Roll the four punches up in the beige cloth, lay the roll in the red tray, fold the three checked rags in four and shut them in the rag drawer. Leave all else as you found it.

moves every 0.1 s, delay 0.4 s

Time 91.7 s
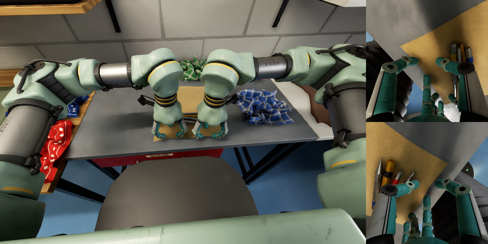C551 R522597318501600500501500400038t500473646i524514646m477514646e592539321 L489597319500600500489500599044t500530647i526485647m474485647e420546316 E495551

R499502503 L499502499
R500502503 L499502499
R500501502 L500501499
hold
L500500499
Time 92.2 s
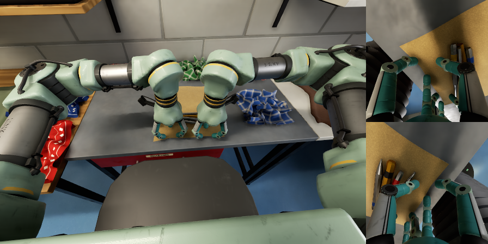C551 R522597318501600500501500400038t500473646i524514646m477514646e592539321 L489597319500600500489500599044t500530647i526485647m474485647e420546316 E495551

hold
hold
hold
Lm499500500
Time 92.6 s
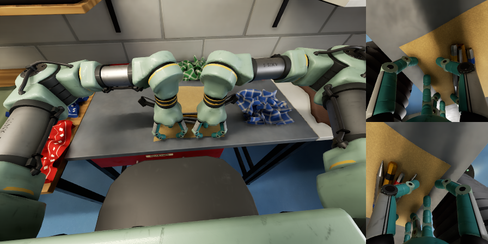C551 R522598319501600500501500400038t500473646i524514646m477514646e592539321 L489598319500600500489500599044t500530647i526485647m474485647e420547316 E495551

R499500499
R499501499 L500501499i500499500
R499502499
R500503499 L500502499
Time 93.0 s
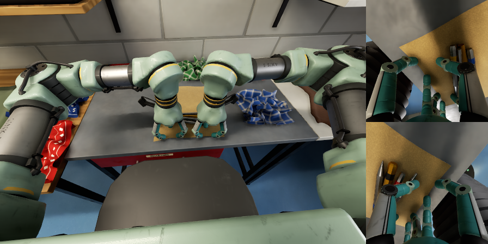C551 R522598319501600500501500400038t500473646i524514646m477514646e592539321 L489598319500600500489500599043t500530647i526485647m474485647e420547316 E495551

R500503499i500500501 Lm499499500
hold
Rt500499501m499501501 Lt500501500
hold
Rm498501502
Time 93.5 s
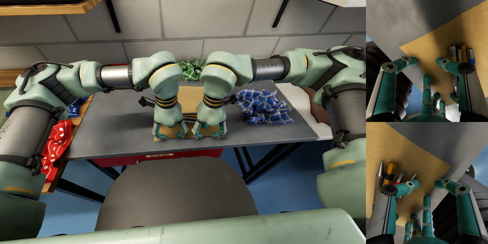C551 R522598319500600500501500400037t500473646i524513646m477513646e592540321 L489598319500600501489500599044t500530647i526485646m474485646e420547317 E495551

Lm499499501
Li500499501
hold
Rm497501501
Rt500498500 Lm498499501
Rt500501500i498500500m499500501 L499503499t500498500m500500501
Rt500504499i495498499m504498499 Lt500495498i494503498m506503498
Rt500509497i490494496m510494496 Lt500488496i485508494m515509494
Rt500513495i485491493m516491493 Lt500483493i478512490m522513489
Rt500509497i489494495m512493495 L499501499t500487495i484509493m518510492
Rt500503499i497498499m504498499 Lt500508504i510494505m490494505
R500499498t500499502i503502503m497501503 Lt500514506i517491508
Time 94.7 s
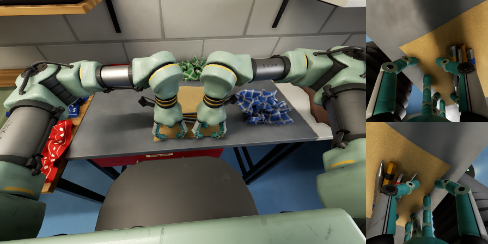C551 R516603322500600500501500400034t500475646i521512646m478513646e586545323 L483603321500600500490500599039t500527646i524486645m476486646e414552320 E495551

Rt500497503i505503504m495503504 L500498499
Ri505503503m495503503 Lt500510503i508495503m492495503
Rm497502502 Lt500508502i506496502m494496502
R500499500i502501501 L500499500t500507502i506496502m494496502
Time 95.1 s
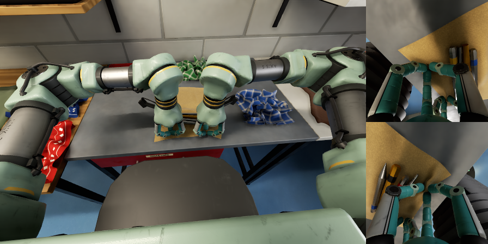C551 R522599319500600500501500400010t500484643i510506641m490506641e592540321 L489599318500600500489500599016t500518643i513492642m487493642e420547316 E495551

Lt500507502i507496502m493496502
Lm494496502
Li505497502m495497501
Lm496497501
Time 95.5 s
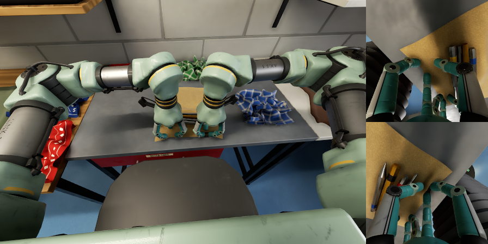C551 R516604321500600500501500400017t500483645i515509645m486508644e586545323 L483603321500600501490499599034t500527646i521488645m479488645e414552319 E495551

Rt500501500i498499500m501499500 Lt500501501
R500501499t500509496i488493494m511493494 L499502499
R499502500t500518491i477487485m522487485 L499503500m499499501
R499502500t500523486i472484478m528484478 L499504501t500499500i503499501m500500501
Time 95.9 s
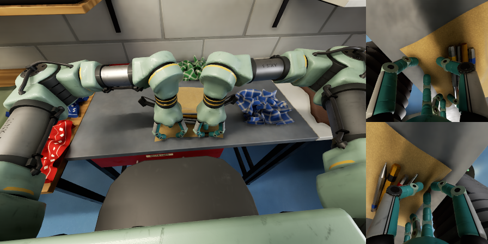C551 R522599319500600500501500400019t500482645i515509645m486508645e592540321 L489598319500600500489500599044t500531647i525485647m474485647e420547317 E495551

R499501501t500519489i479487483m522488483 L499504502
R500501501 L499505503i502500501m500501500
L499505503t500499499m501502500
R500501501m522487482 L499506503
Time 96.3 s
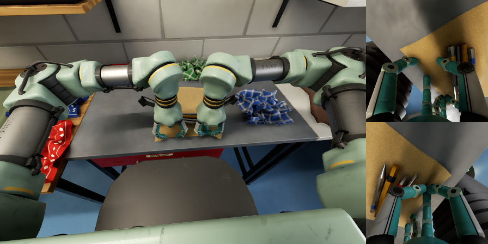C551 R522599319500600500501500400000t500490642i504504640m494503640e591540321 L489598319500600501489499599044t500530647i525485647m473484647e420547317 E495551

Rt500519488i480486483 L499506504i502502501m501503500
Rm523487481
L499506503i501503501m501503500
Li501504501
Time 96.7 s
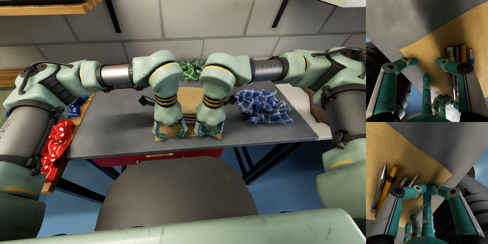C551 R516604322500600500501500400000t500491642i504504640m494504641e586545323 L483603322500600500490500599043t500528647i525483647m474484647e414552320 E495551

Lm500503500
hold
Li502504501
L500506501t500500501
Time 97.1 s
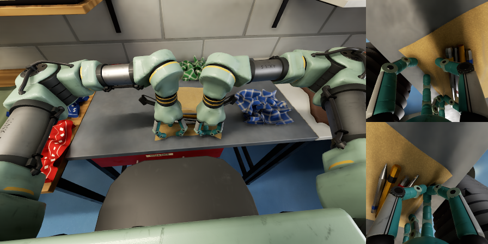C551 R516604322500600500501500400000t500491642i504505640m494504641e586545323 L483603323500600500490500599041t500528646i524484646m476486647e414552320 E495551

hold
Lt500501501m500501501
hold
Lm500500501
Lt500502501i502502502
Li502501502
L499505500t500503501m499499501
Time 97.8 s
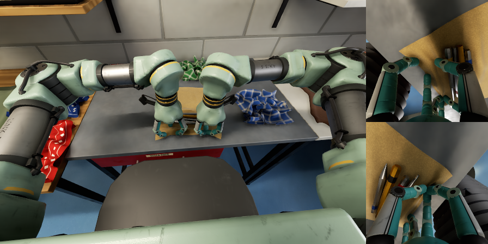C551 R516604322500600500501500400000t500491642i504505640m494504641e586545323 L483603324500600500490500599038t500527646i524487646m477487647e414552320 E495551

L499504500
Li502500502
L499503500
Lm499498500
hold
Li503499501
Lm499498500
hold
Li504499501
hold
Lm499500500
hold
L500499499i504498501
Lt500501500
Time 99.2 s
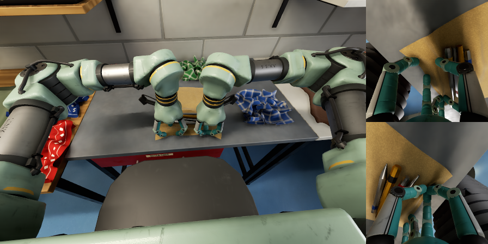C551 R516604322500600500501500400000t500491642i504505640m494504641e586545323 L483603323500600500490500599040t500528647i524487647m475485646e414552320 E495551

hold
Lm500501500
Lm501501500
Lt500499500i501499501
hold
hold
Rm523486481 Lt500502500i502498500m498499500
hold
Li502497500
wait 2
Lt500501500
Li501499500
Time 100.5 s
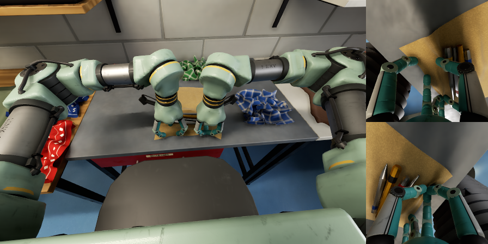C551 R522599320500600500501500400000t500491642i504505640m494504641e592540321 L489598321500600500489500599045t500530646i527484647m474485646e420546317 E495551

hold
Lt500501500
hold
Lt500502500i500500501
Lt500496500i496502500m504502500
Li496503500
Li495503500m504502500
Lt500496500i496503500m504502500
Lt500496499i495503498m505503498
Lt500485494i482511491m518511491
Lt500497499i495503498m504502498
Lt500491497i488507495m511506495
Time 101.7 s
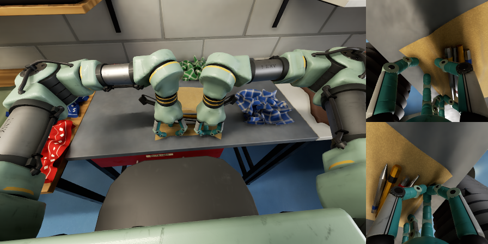C551 R522599320500600500501500400000t500491642i504505640m494504641e592540321 L489598321500600500489500599036t500526646i523487647m478487646e420546317 E495551

Lt500503504i504498505m496497505
Lt500501503i503498504
Lt500501503i504498505m497498505
Lt500497499i497502499m503502499
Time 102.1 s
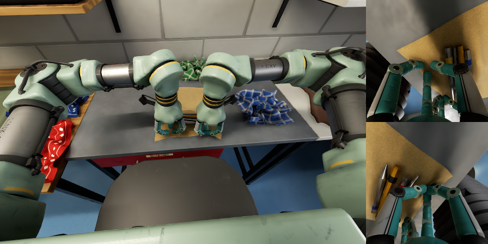C551 R522599320500600500501500400000t500491642i504505640m494504641e592540321 L489598321500600500489500599013t500517644i512493642m488493642e420547317 E495551

Lt500488494i485508492m514509492
Lt500485493i481510489m518510489
Lt500483491i479512485m520512485
Lt500506504i505497505m495496505
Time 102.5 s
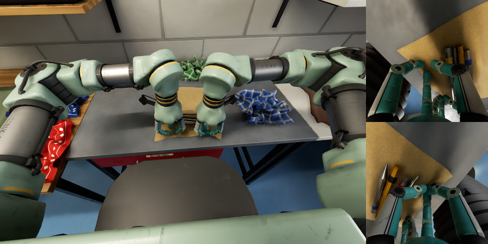C551 R522599320500600500501500400000t500491642i504505640m494504641e592540321 L489598321500600500489500599017t500517647i514492647m486492647e420547317 E495551

Lt500503504i503498505m497497505
Li502498504m498498504
Lt500498501i498501501m502501501
Lt500495500i496502500m504502500
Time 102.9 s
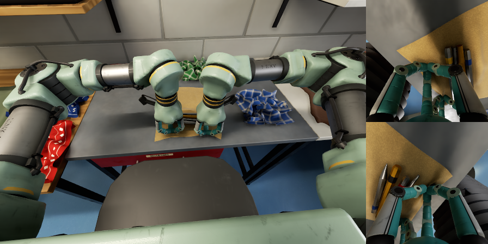C551 R522599320500600500501500400000t500491642i504505640m494504641e592540321 L489598321500600500489500599000t500508643i505498642m494498642e420547317 E495551

Lt500495500i496502500m504502500
Lt500495500i495502500m504502500
Lt500494500i495503500m505503500
Lt500494499i494503499m506503499
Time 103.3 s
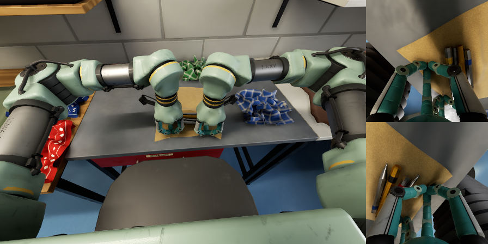C551 R522599320500600500501500400000t500491642i504505640m494504641e592540321 L489598321500600500489500599002t500510646i507496647m492495647e420547317 E495551

Lt500493498i495503498m506504498
Lt500484491i481511487m519511487
Lt500474483i469518474m530518474
Lt500468477i463522463m537521464
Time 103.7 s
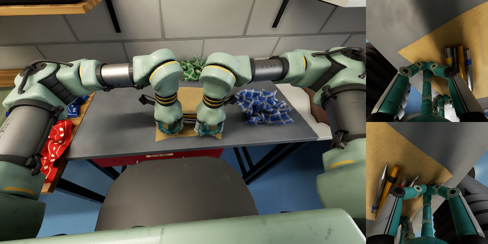C551 R522599320500600500501500400000t500491642i504505640m494504641e592540321 L489598321500600500489500599000t500507648i505497648m494496648e420546317 E495551

Lt500469477m536521464
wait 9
R500499500 L499500500
R500496501 L499500501
R500494502 L499498502
R500492502 L499496502
R499491501 L499494501
R499491501 L500492501
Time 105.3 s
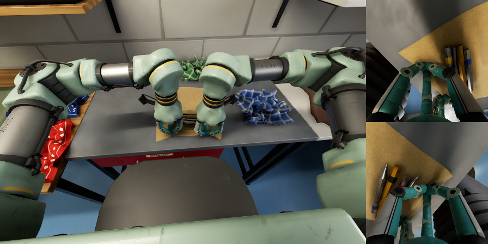C551 R516604322501600500501500400000t500491643i504504641m494504641e586545323 L483603323500600500490500599000t500505648i505497648m495497648e414551319 E495551

R499491501 L500492501
R500492501 L500492501
R500492502500500501500 L500492500
R500492502 L500493500t500499499i499501498m502501498
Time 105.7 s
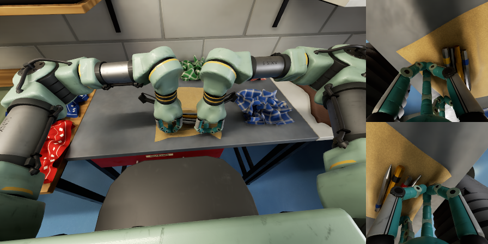C551 R522597321501600500501500400000t500491643i504504641m494504642e592538321 L489596322500600500489500599000t500505648i505497648m495497648e420545316 E495551

L500494500
Lm502502498
R499498499 Lt500487493i484510489m516510489
Li483510489
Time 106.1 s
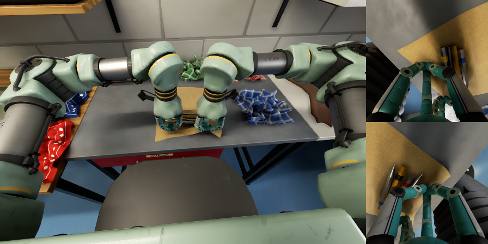C551 R522595322500600500501500400000t500491643i504504641m494504642e592537320 L489594322500600500489500599000t500506648i505496649m495496648e420543316 E495551

Lt500492496i490507494m510507494
Lt500496498i495504497m505504497
Li495503497m505503497
hold
hold
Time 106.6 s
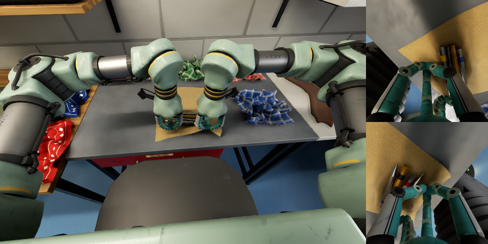C551 R522594322500600500501500400000t500491643i504504641m494504642e592537320 L489594322500600500489500599000t500507647i506496648m494496648e420543316 E495551

hold
hold
Lt500496497
hold
Lt500495497i494504496m506504496
hold
hold
hold
hold
hold
hold
Lt500495498i494503497
Lm506503497
hold
hold
hold
hold
hold
hold
hold
hold
Lt500496498m505503497
hold
hold
Li495503497
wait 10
L499499498500499500500t500498498i496503497m504503497
R500499498 L499499496t500501498i499500498m500501498
R500500498 L499500495500498500500t500508499i506497499m494497499
L499500495500497500500t500506500i505497500m495497500
L499500495500497500500t500509500i508495500m492495500
R499500499 L499500495500497500500
Lt500506500i506496500m494496500
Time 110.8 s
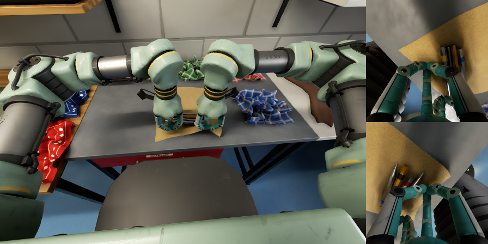C551 R522594322500600500501500400000t500491643i504504641m494504642e592537320 L489594322500600500488500599002t500509646i508495646m492495646e420543316 E495551

R499500498 L500500496500498500500t500505500i505497500m495497500
R500500498 L500500496500498500500t500505500i505498500m495497500
R500500498 L500500496500498500500t500505500i505498500m495498500
R500500499 L499501496500498500500t500504500i504498500m496498500
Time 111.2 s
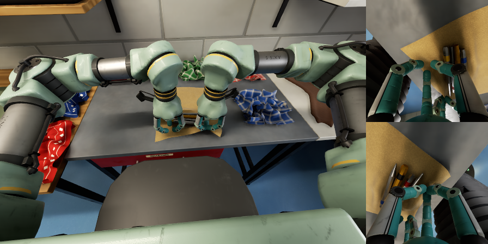C551 R522594322500600500501500400000t500491643i504504641m494504642e592537320 L489594321500600500485500599020t500518646i515491646m485491646e420544316 E495551

R500500499500499499500 L499501496t500504500i504498500m496498500
L499501497500499500500t500504500i504498500m497498500
R499500499 L499501498500499500500t500505500i504497500m496498500
L499501498i504498500m496498500
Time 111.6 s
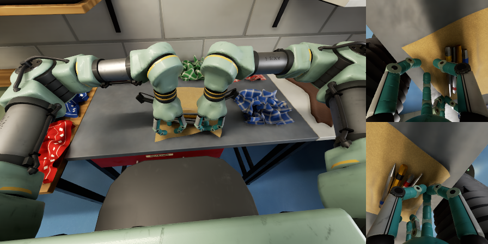C551 R522595321500600500501500400000t500491643i504504641m494504642e592537320 L489594320500600500483500598032t500524646i521488646m479488646e420544316 E495551

R499500499 L500502498i503498500
R500500499 L500502499
R500500499 L500502499
R500500499 L500503499
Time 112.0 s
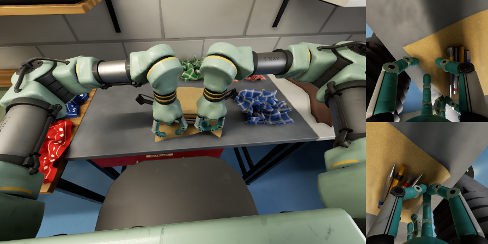C551 R522595321501600500502500400000t500491643i504504641m494504642e591537321 L489595319500600500482500598042t500530646i525485646m475486646e419545316 E495551

L500504499
L500505499
R500500499 L499504499
L499503499
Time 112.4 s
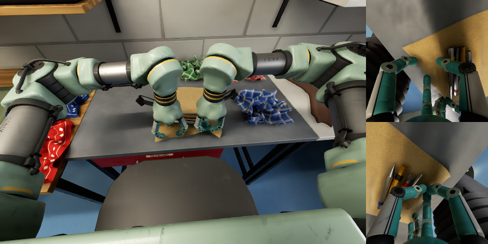C551 R522596321501600500502500400000t500491643i504504641m494504642e592537321 L489596319500600500481500598045t500530646i527484646m473485646e420546316 E495551

hold
hold
hold
hold
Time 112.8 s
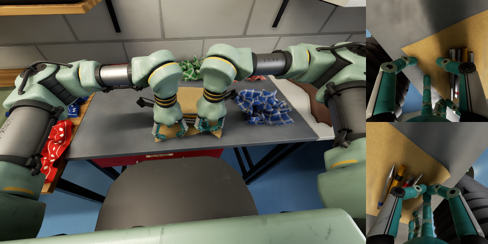C551 R522596321501600500502500400000t500491643i504504641m494504642e592538321 L489598319500600500481500598045t500530646i527484646m473485646e419547316 E495551

L500501499
L500502499m500499501
Li500500501
hold
L500503499
hold
Lm499499501
Lt500498500i498501500m501500500
Lt500495499i492504498m508504498
L499502499t500487496i483510493m517510493
L499502499t500483493i477513489m523513489
L499501499t500486495i483510492
L500501499t500494499i493504498m507504498
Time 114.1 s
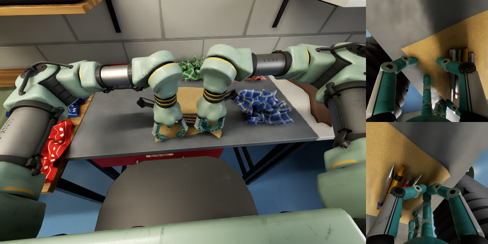C551 R522596322500600500502500400000t500491643i504504641m494504642e592538321 L489598319500600500481500598044t500529646i527485646m474485646e419547317 E495551

L500501499t500501502i502498503m499499503
L500503498t500503503i504497504m497497504
L499504498t500504503i505496504m496497504
Li504497504m496497504
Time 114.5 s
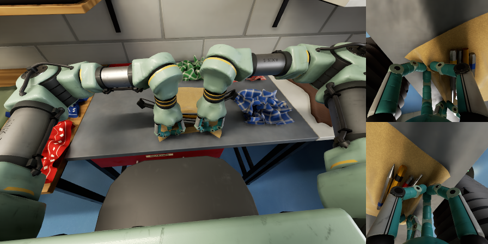C551 R522596321500600500502500400000t500491643i504504641m494503642e592538321 L489599319500600500481500598003t500513640i507497638m493497638e419548316 E495551

Lt500504504i504498503m496498503
L499504499i504497503m496497503
L499503499t500505503i505497503m495497503
Lt500506503i505497503m494497503
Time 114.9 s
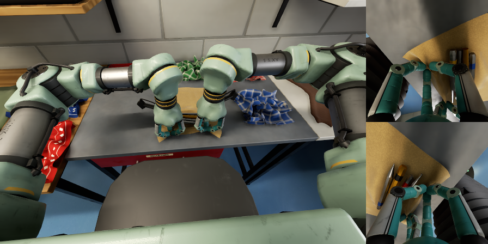C551 R522596321501600500502500400000t500491643i504504641m494503642e592538321 L489599319500600501481499598008t500514642i510494642m490495642e419548316 E495551

Lt500509503i508495503m492495503
Lt500510503i509494503m490494503
Lt500510503i510494503m490494503
L499503499t500510504i510495504m490494504
Lt500507503i507497503m493497503
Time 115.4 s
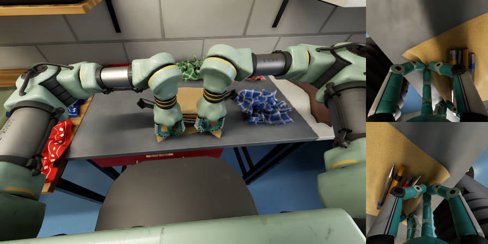C551 R516601324500600500502500400000t500491643i504504641m494503642e586543323 L483604322500600501482499598010t500514643i511494643m489494643e413553319 E495551

Lt500501501i500501501m500501501
Lt500495499i493505497m508506497
Lt500491497i488508494m513508494
Lt500490496i487508493m513508493
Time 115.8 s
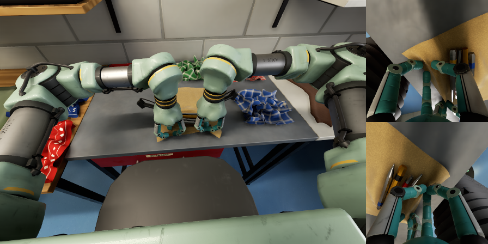C551 R516601324500600500502500400000t500491643i504504641m494503642e586543323 L483604322500600501482499598021t500519644i516490644m485490644e413553319 E495551

L500502498t500488495i485509491m515509491
Lt500494498i491504496m509505495
L500502497t500497500i495502499m505502498
L499503498t500499501i499500501m502501500
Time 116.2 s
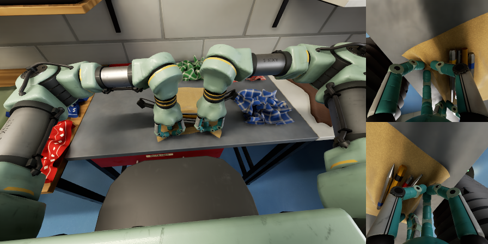C551 R522596322500600500502500400000t500491643i504504641m494503642e592538321 L489599320500600501481499598004t500513642i508496641m493496641e419548316 E495551

Lt500501502i501499502m500499501
hold
Lt500500501i499500500m501500500
Li498501499m502501499
Lt500494498i491505495m509505495
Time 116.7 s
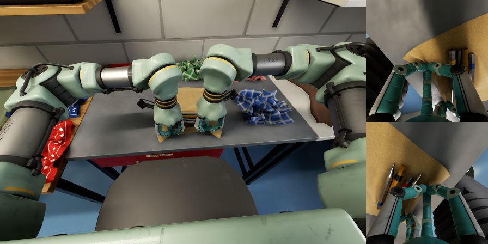C551 R522596321500600500502500400000t500491643i504504641m494503642e592538321 L489599319500600501481499598002t500511643i507496643m493496642e419548316 E495551

L500503497t500488494i485509489m516509489
Lt500481489i477513481m523513481
Lt500481488i477514480m524514480
L499503498t500481488i477514480
Lt500481488
Lm524513480
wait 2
L499504498
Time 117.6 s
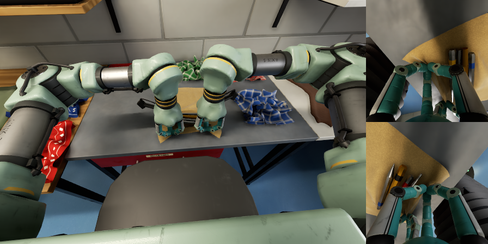C551 R522596322500600500502500400000t500491643i504504641m494503642e592538321 L489599319500600501481499598000t500509643i505497641m494497642e419548316 E495551

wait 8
R499498499 L499502499
R499497500501501501500 L499499499
L499497500499501500500
R500496500 L499495500499502500500
R500496500500500500500 L499493501t500480487
R500495501 L499491501499502501500m525513479
R499494502499500500500 L499490502499502501500
R499494502 L499490504499502500500
R499493503498500500500 L500490505498502500500
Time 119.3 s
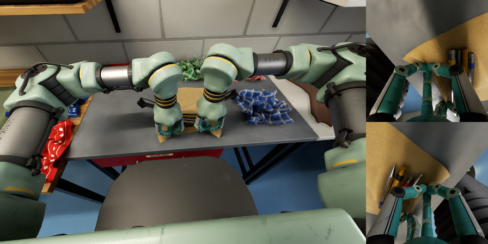C551 R522595322500600501501501400000t500491643i504504641m494503642e592537320 L489598319500600500483500599000t500509643i504497641m494497642e419547316 E495551

R500492504497500500500 L500490507497502500500
R500491506496500500500 L500490507496503500500
R500491507495500500500 L499490508496503499500
R499492508495500500500 L499490509496502499500
